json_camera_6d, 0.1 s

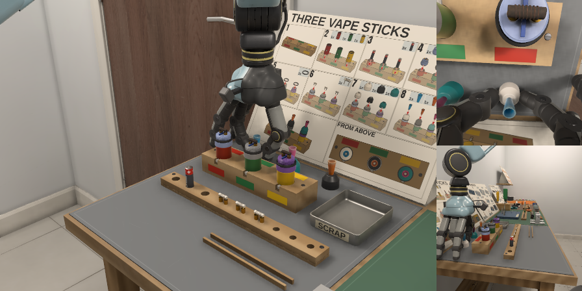R 80 4 1004, 3 91 42, -70 -28 66, 26, tips 0 -26 176, 30 96 176, 0 23 178, -30 98 176. Camera 448, -3 -91 -42
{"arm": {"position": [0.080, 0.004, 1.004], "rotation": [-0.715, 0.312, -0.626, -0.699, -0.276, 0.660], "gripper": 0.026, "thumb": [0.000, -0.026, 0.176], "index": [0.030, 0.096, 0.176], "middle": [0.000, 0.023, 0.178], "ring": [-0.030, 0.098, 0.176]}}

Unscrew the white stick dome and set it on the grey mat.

{"arm": {"position": [0.081, 0.004, 1.005], "rotation": [-0.714, 0.313, -0.626, -0.699, -0.276, 0.659], "gripper": 0.012, "thumb": [0.000, -0.025, 0.176], "index": [0.030, 0.095, 0.176], "middle": [0.000, 0.022, 0.177], "ring": [-0.030, 0.098, 0.175]}}
